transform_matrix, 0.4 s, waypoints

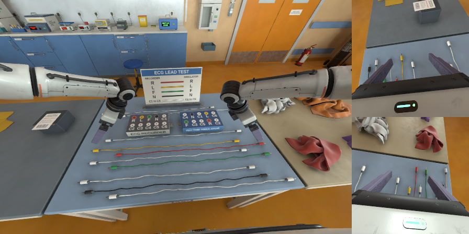R 475 -383 112, 1 -64 -77, -100 -2 0, 127. L 514 313 112, -1 64 -77, 100 2 0, 128. Base. Head -4 46. Camera 149 -6 536, 70 -5 -72, -7 -100 0
right matrix: 0.013 -1.000 0.008 0.475 -0.766 -0.015 -0.642 -0.383 0.642 0.002 -0.767 0.112; gripper: 0.127
left matrix: -0.012 1.000 -0.012 0.514 0.765 0.018 0.644 0.313 0.644 -0.002 -0.765 0.112; gripper: 0.128
base: 0.000 0.000 0.000
head: -0.074 0.798

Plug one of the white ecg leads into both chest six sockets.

right matrix: 0.014 -1.000 0.015 0.524 -0.764 -0.020 -0.645 -0.382 0.645 -0.002 -0.764 0.071; gripper: 0.055
left matrix: -0.010 1.000 -0.012 0.518 0.765 0.016 0.644 0.314 0.644 -0.003 -0.765 0.071; gripper: 0.066
